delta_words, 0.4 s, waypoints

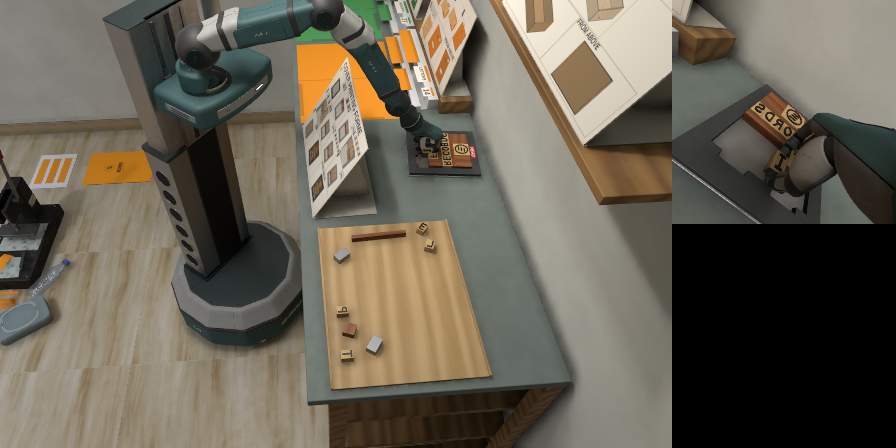R 299 1142 1246, 0 100 6, 100 0 -4, 17, tips 16 26 125, 15 71 126, 7 45 63. Base. Camera 1172, 0 77 63, 100 0 0

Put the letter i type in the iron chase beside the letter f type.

R left 2 up 2 tipaway 0 open 4t500496500i500500500m500500502 B500500500
